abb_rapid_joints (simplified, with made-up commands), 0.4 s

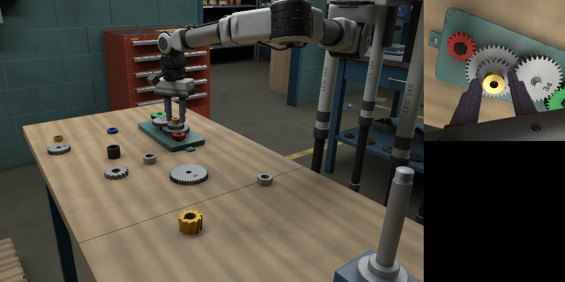R joints -21 102 100 99 -100 -79 -109, 701 -236 70, 0 1 -100, 55 -84 -1, 35. Torso joints 615. Base. Camera 1177 698 416, -51 -78 -38, -84 55 0
MoveAbsJ [-21.4,101.6,100.4,99.5,-99.9,-78.5,-109.4], v10, fine, tool0;
g_MoveTo 34.9;
Set_torso [615.1];
Set_base [0.0,0.0,0.0];

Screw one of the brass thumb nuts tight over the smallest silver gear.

MoveAbsJ [-21.0,103.8,102.4,99.5,-101.8,-76.3,-152.5], v30, fine, tool0;
g_MoveTo 0.0;
